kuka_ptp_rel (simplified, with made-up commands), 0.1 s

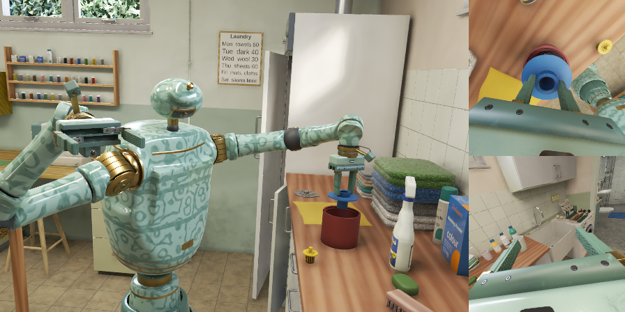R joints -25 73 94 138 -145 92 12, 376 -489 423, 95 -29 -7, -30 -96 1, 110. L joints 109 42 -81 75 -136 134 -51, 572 301 183, 0 -1 -100, -57 -82 1, 44. Torso joints 287. Base. Camera 928 -932 558, -53 82 -22, 84 55 4

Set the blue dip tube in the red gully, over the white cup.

L: PTP_REL {A1 -1.90, A2 0.46, A3 0.58, A4 0.81, A5 0.09, A6 -1.73, A7 1.23}
L: GRIP(37.9)
